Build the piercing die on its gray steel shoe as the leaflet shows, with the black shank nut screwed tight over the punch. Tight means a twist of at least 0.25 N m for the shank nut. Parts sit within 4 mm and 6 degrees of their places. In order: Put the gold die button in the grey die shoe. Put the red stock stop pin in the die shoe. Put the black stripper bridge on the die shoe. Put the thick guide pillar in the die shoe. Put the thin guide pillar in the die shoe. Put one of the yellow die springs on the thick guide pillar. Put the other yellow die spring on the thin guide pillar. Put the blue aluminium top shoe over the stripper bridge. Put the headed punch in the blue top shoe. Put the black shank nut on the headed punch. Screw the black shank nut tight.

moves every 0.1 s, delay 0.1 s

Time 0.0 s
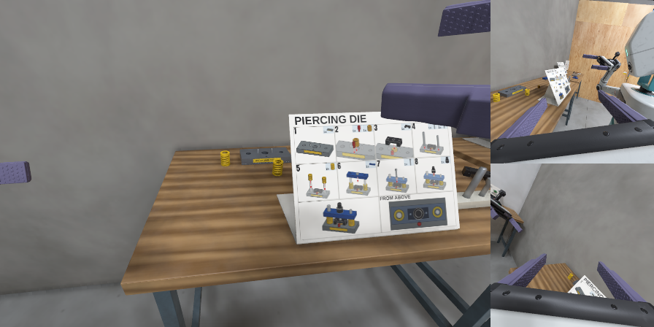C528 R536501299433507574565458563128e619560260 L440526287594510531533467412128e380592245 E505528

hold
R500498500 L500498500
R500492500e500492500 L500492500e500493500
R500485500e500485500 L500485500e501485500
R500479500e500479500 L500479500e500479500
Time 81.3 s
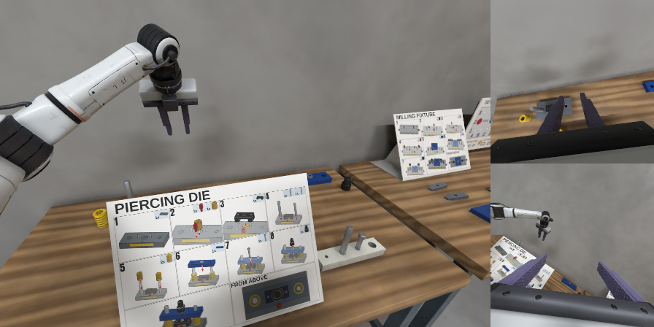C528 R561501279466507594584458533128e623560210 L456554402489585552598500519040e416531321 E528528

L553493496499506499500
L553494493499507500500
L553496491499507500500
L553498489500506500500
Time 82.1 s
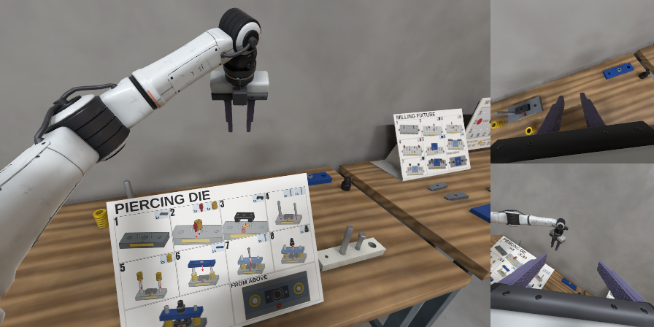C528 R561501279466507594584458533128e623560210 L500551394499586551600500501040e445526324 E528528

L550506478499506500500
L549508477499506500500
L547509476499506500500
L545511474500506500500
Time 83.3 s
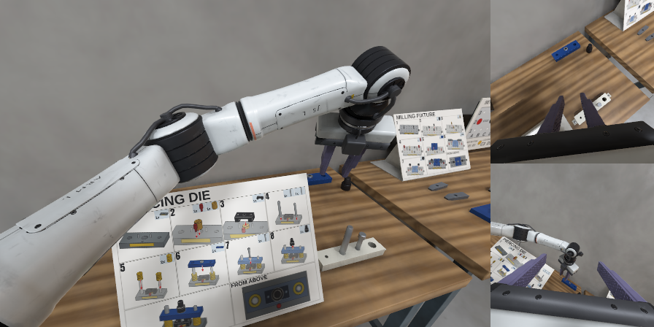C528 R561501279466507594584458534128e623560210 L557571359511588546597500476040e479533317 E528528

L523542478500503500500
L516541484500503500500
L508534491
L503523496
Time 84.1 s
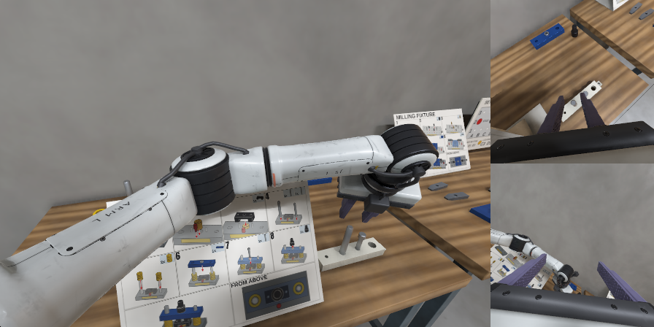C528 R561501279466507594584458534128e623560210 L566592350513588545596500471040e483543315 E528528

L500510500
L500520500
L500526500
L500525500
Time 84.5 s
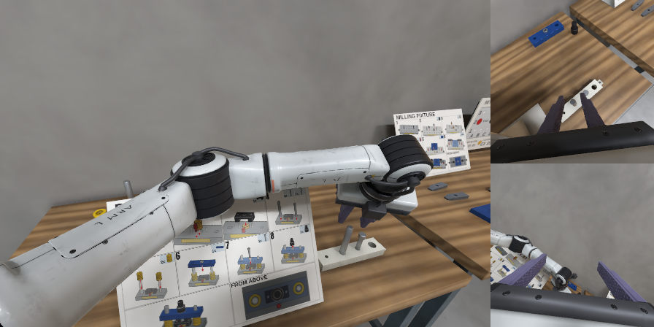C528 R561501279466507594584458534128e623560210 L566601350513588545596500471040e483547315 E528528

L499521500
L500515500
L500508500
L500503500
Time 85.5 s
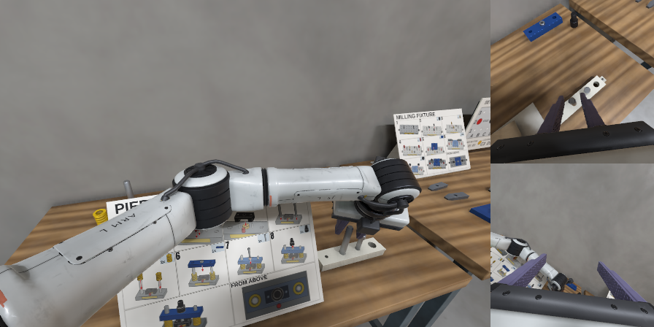C528 R561501279466507594584458534128e623560210 L566606350514588545596500471040e482551316 E528528

hold
hold
hold
L500498500
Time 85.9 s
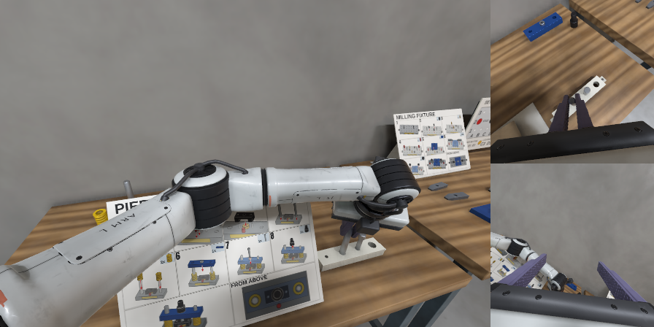C528 R561501279466507594584458534128e623560210 L566606350514588545596500471015e482551315 E528528

L500488500
L500478500
L500475500
L499476501
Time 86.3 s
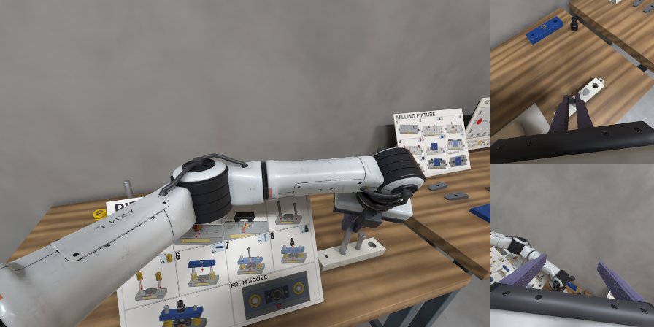C528 R561501279466507594584458534128e623560210 L566598350514588545596500471015e482547316 E528528

L497473505
L493470511
L485468521500499500500
L479466530
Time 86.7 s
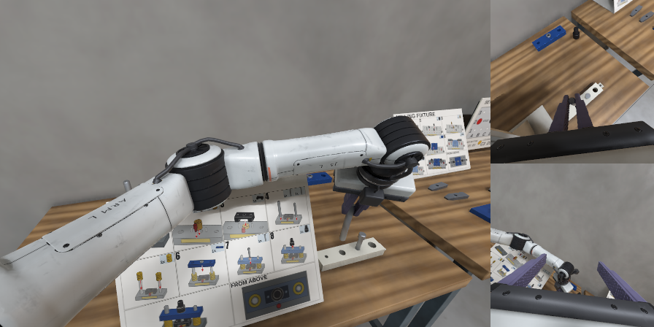C528 R561501279466507594584458534128e623560210 L562585357513588545596500472015e480540317 E528528

L475468534500499500500
L472472535500498500500
L470475535
L468476535501498500500
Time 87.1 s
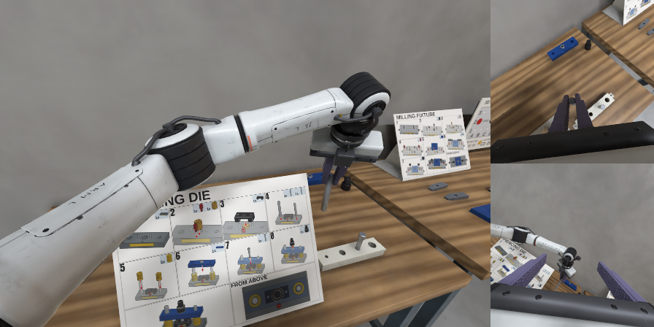C528 R561501279466507594584458534128e623560210 L549573372513588545596500474015e473534320 E528528

L466478534501498500500
L464479534500498500500
L462481533500498500500
L461482531
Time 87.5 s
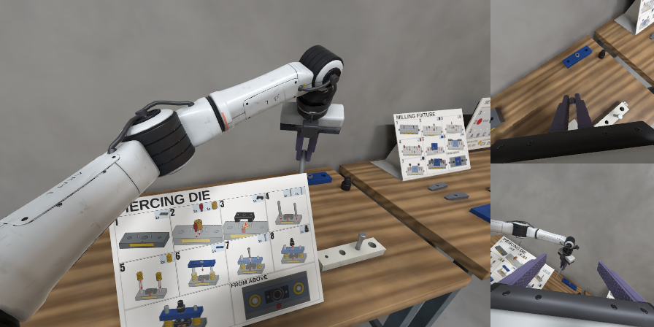C528 R561501279466507594584458534128e623560210 L533564387511588546597500476015e464530322 E528528

L459484528501498500500
L457486527
L456487525500498501500
L454488523500498501500
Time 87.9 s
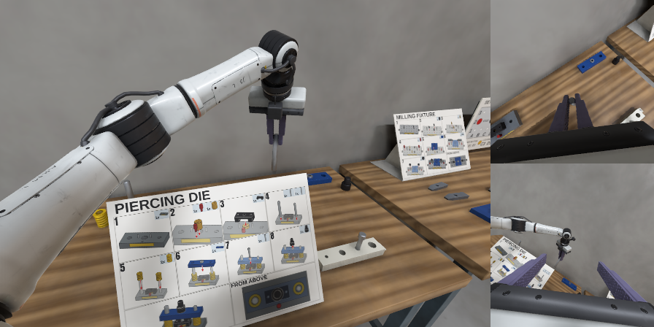C528 R561501279466507594584458534128e623560210 L517559397510588546598500479015e454527324 E528528

L452490520500498500500
L450492518501498500500
L450495515500498500500
L449497512500498500500
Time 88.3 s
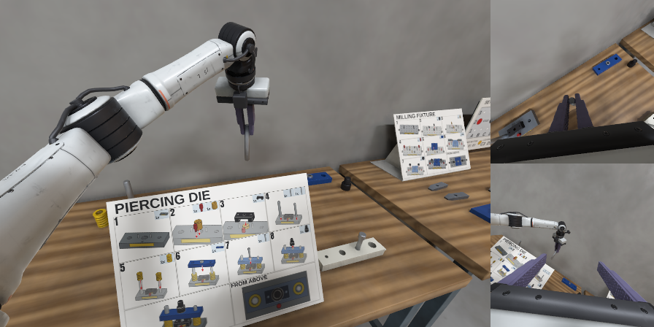C528 R561501279466507594584458534128e623560210 L492556406509588546598500482015e441527325 E528528

L448499509500498500500
L448503507500498500500
L448506504500498500500
L449509502500498501500
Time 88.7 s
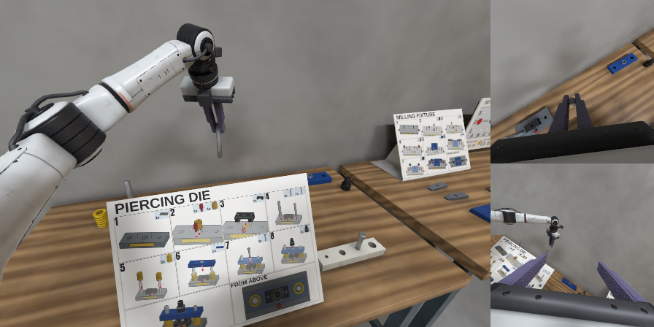C528 R561501279466507594584458534128e623560210 L472557408508588547599500484015e425530323 E528528

L449514500
L451518498499498500500
L454523496
L457528495500499500500
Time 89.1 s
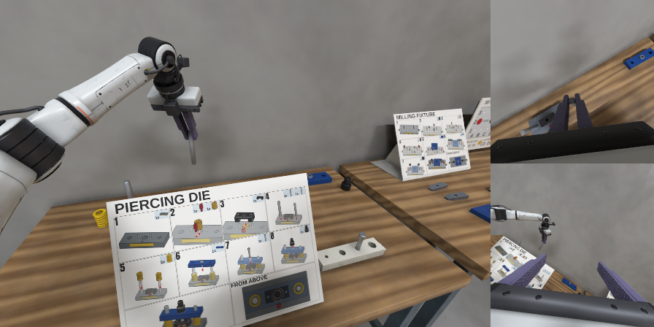C528 R561501279466507594584458534128e623560210 L451565408506588547599500487015e410536318 E528528

L462534494500499500500
L468540494
L476545495499499500500
L483546496
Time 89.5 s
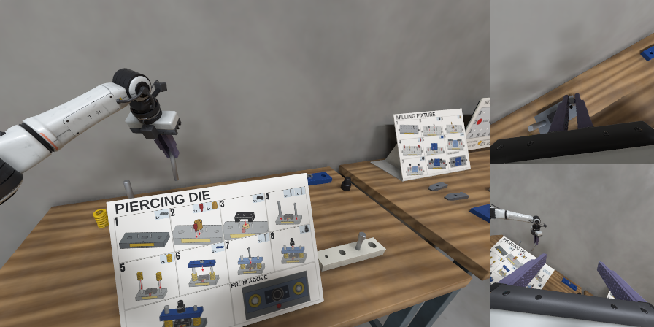C528 R561501279466507594584458534128e623560210 L436582405506588547599500488015e397543311 E528528

L490539498
L495529499
L499515499
L500504499
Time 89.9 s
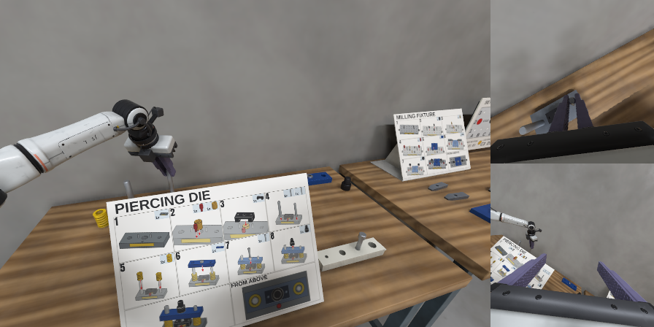C528 R561501279466507594584458534128e623560210 L434596405506588546599500488015e394546308 E528528

hold
hold
L500505500
L500510501
L500511501501500500500
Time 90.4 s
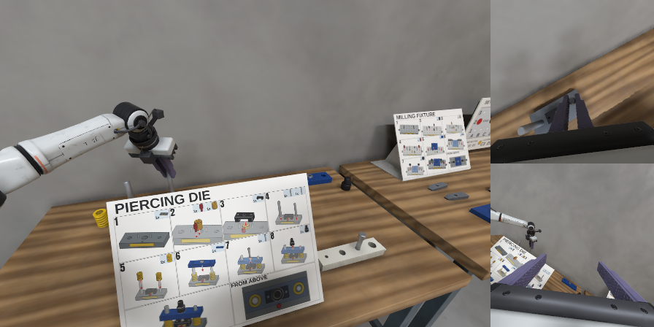C528 R561501279466507594584458534128e623560210 L434597405505589546599500488015e394547309 E528528

L500509500
L500510499
L500511499
L500511500
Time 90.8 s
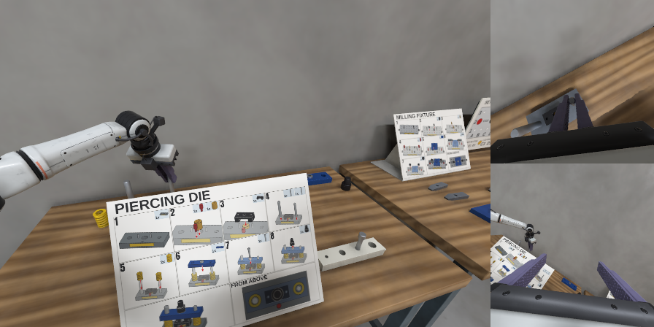C528 R561501279466507594584458534128e623560210 L434603405506588547599500488015e393548308 E528528

L500508500
L500504500
L500501500
hold
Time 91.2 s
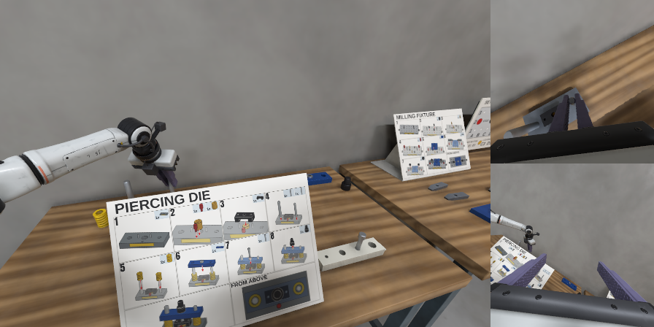C528 R561501279466507594584458534128e623560210 L434605405506588547599500488015e393549308 E528528

hold
L500501500500500500540
L500501500500500500540
L500501500500500500540
L500500500500500500532
L500500500
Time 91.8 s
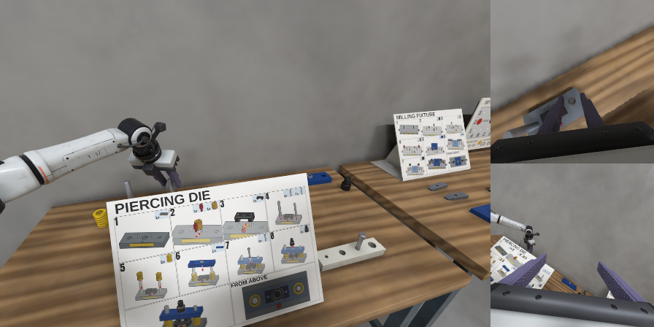C528 R561501279466507594584458534128e623560210 L434605405505588547599500488055e393549308 E528528

hold
hold
hold
L500494500
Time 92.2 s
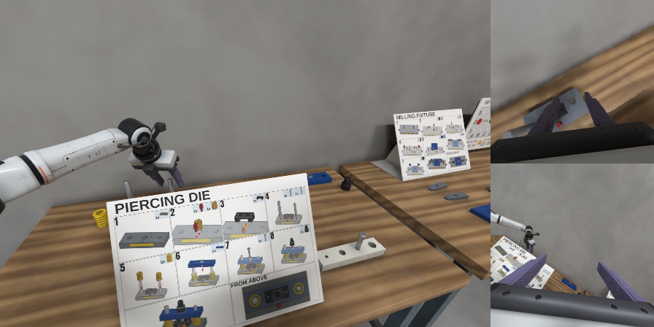C528 R561501279466507594584458534128e623560210 L433605405505588547599500488062e393549308 E528528

L500484500
L500478500
L500478500
L497481494500499500500
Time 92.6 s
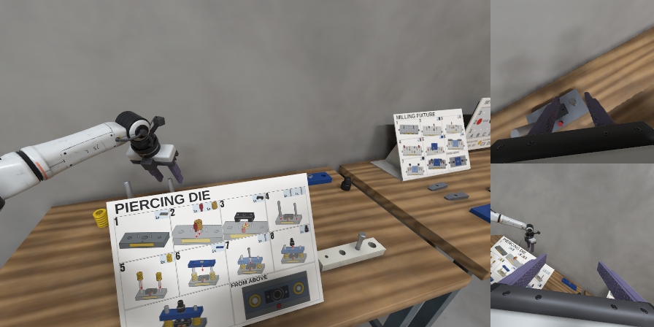C528 R561501279466507594584458534128e623560210 L433598405506588547599500488062e393547308 E528528

L492485483500496500500
L485490471500493500500
L477496462499491500500
L469503459499489500500
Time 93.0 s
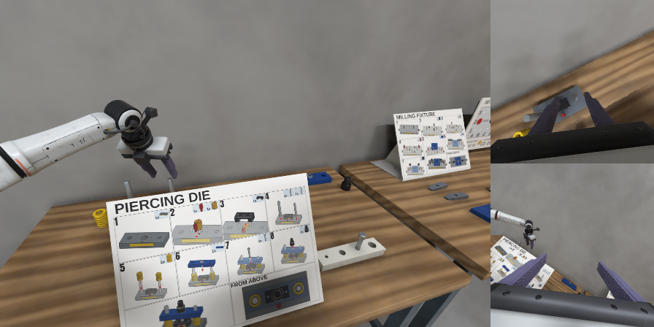C528 R561501279466507594584458534128e623560210 L427592394501588548600500497062e385545300 E528528

L463507462499488500500
L458511469499487500500
L454513477499487500500
L451514485499487500500
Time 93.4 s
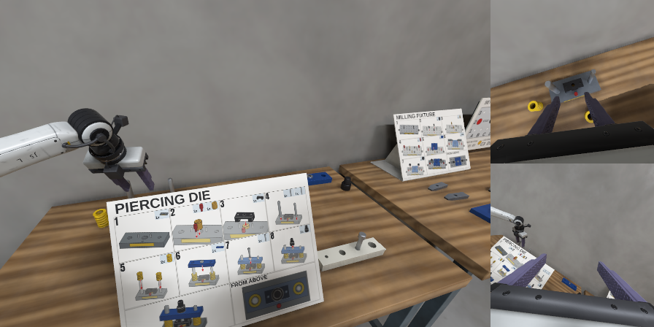C528 R561501279466507594584458534128e623560210 L409596380492588547599500517062e374542285 E528528

L449516494499487499500
L449517502500488500500
L451518508500490500500
L458519510500492500500
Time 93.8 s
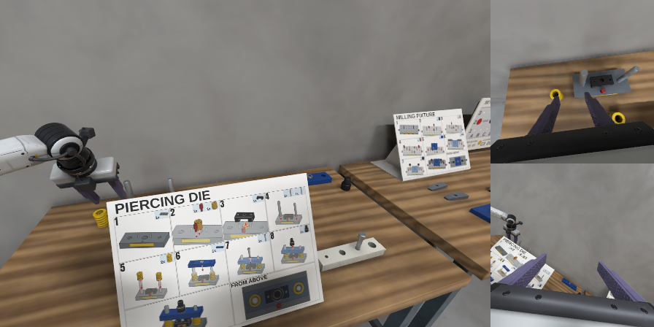C528 R561501279466507594584458534128e623560210 L387604380484588544594500534062e372540280 E528528

L471519509500494500500
L484514506500496501500
L494506503
hold
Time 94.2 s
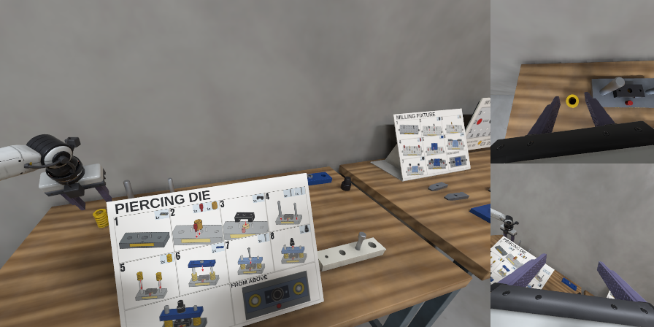C528 R561501279466507594584458534128e623560210 L379610383481588543592500540062e373541281 E528528

hold
hold
L500508500
L500516499
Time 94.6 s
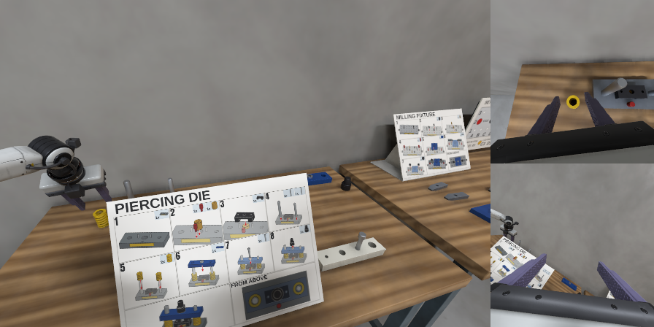C528 R561501279466507594584458534128e623560210 L379612383481588543592500540062e373541282 E528528

L500521499
L500521500
L500517500
L500512500
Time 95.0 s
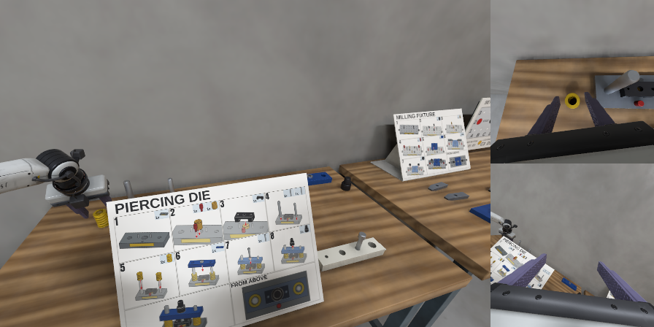C528 R561501279466507594584458534128e623560210 L379619382481588543592500540062e373541283 E528528

L500506500
hold
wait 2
L500500500500500500460
L500500500500500500460
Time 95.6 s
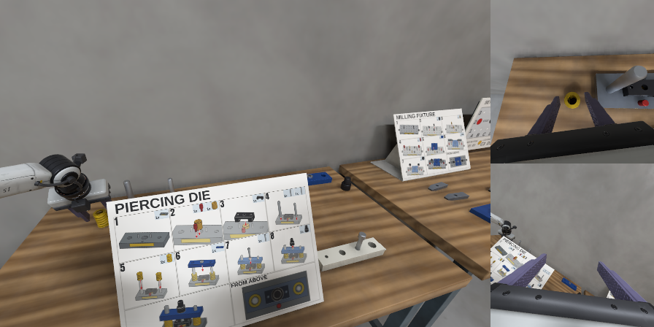C528 R561501279466507594584458534128e623560210 L379621382481588543592500540062e373542283 E528528

L500500500500500500460
L500500500500500500460
L500500500500500500490
L500500500500500500490
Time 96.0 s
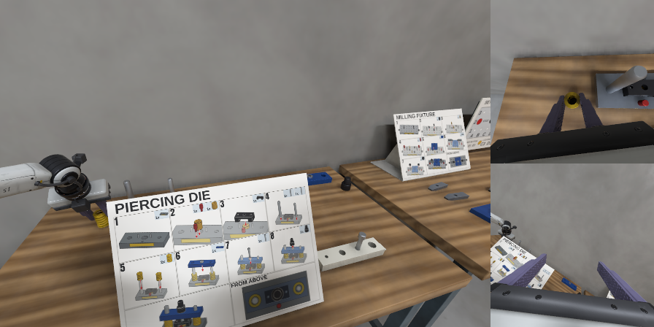C528 R561501279466507594584458534128e623560210 L379621382481588543592500540036e373542283 E528528

L501492500500500500490
L501478500
L504463499
L508453497e496500494
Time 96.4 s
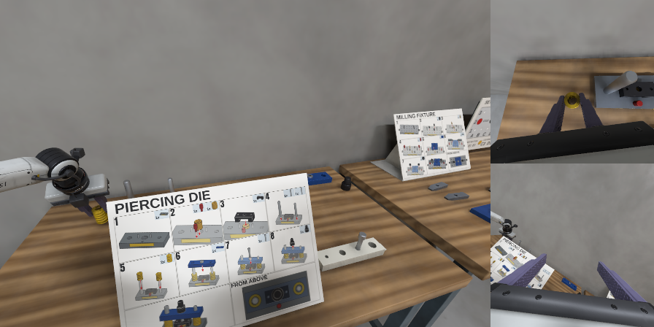C528 R561501279466507594584458534128e623560210 L380612382481588543592500540036e373541282 E528528

L513450497
L518451497
L523454500
L529456505
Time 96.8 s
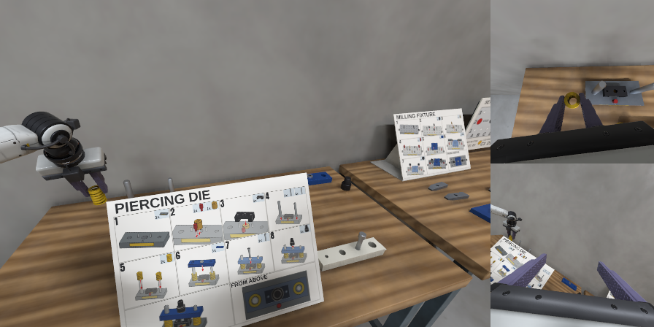C528 R561501279466507594584458534128e623560210 L389589381481588543592500540036e373541282 E528528

L531464514
L528475528
L522489533e524503535
L513504528e517501523
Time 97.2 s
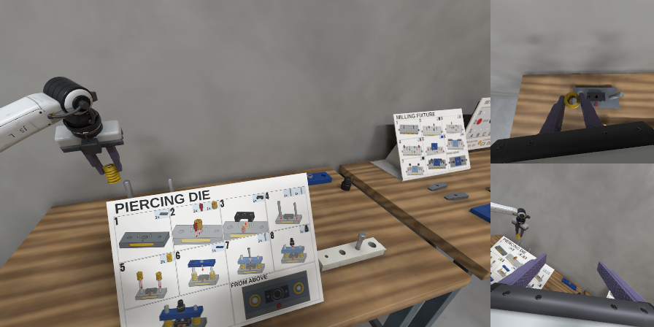C528 R561502279466507594584458534128e623561210 L400581392481589542592500540036e382544297 E528528

L504509517e508501511
L500506507e502502503
Le499501500
hold
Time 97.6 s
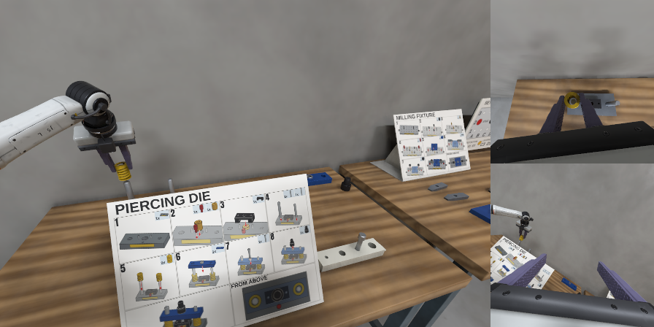C528 R561501279466507594584458534128e623560210 L400583396481588543592500540036e385544300 E528528

hold
L500505500
L500511500
L500512500
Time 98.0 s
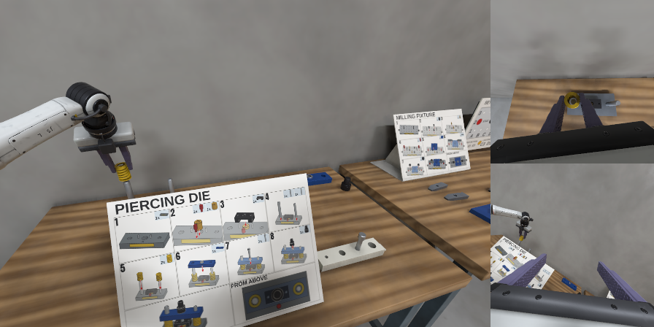C528 R561501279466507594584458534128e623560210 L400586396481588543592500540036e384544299 E528528

L500512499
L500517499
L500524500
L500528500
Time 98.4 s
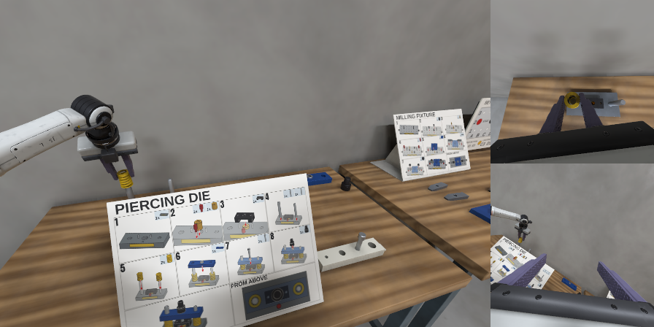C528 R561501279466507594584458534128e623560210 L400595396481588543592500540036e383545298 E528528

L500530500
L500531500
L500530499
L500526499
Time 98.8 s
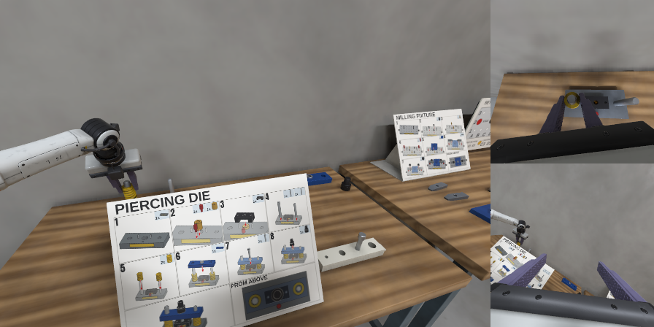C528 R561501279466507594584458534128e623560210 L400609395481588543592500540036e383547298 E528528

L500521500
L500514500
L500509500
L500504500
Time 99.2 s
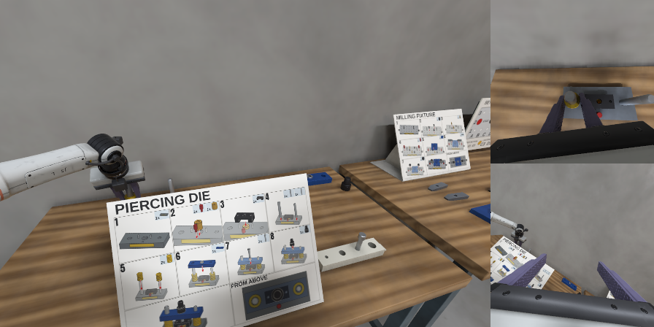C528 R561501279466507594584458534128e623560210 L400614396481588543592500540036e383548298 E528528

hold
L500501499
hold
L500502499500500500526
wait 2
